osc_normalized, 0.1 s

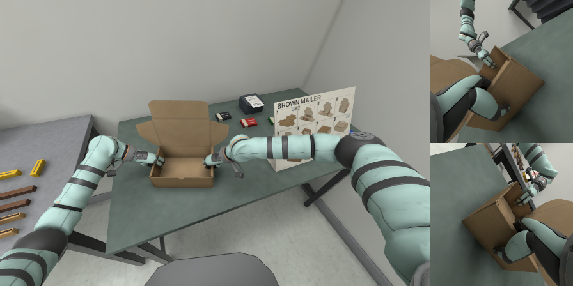R 494 -37 36, 26 -2 -97, 16 99 2, 3, tips 12 33 102, 18 48 103, 5 49 104. L 515 193 41, 18 -19 -97, 5 98 -18, 4, tips 12 -32 102, 18 -47 103, 3 -49 103. Base. Head -5 42. Camera 128 -6 592, 67 -7 -74, -9 -100 1

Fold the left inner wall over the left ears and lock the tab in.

[0.000, 0.000, 0.000, 0.000, 0.000, 0.000, 1.00, 0.000, 0.000, 0.000, 0.000, 0.000, 0.000, 0.000, 0.000, 0.000, 0.000, -0.002, -0.015, 0.077, -0.039, 0.009, 1.00, 0.002, -0.019, -0.012, 0.000, 0.017, -0.008, 0.005, 0.015, -0.008, 0.000, 0.000, 0.000, 0.000, 0.000]
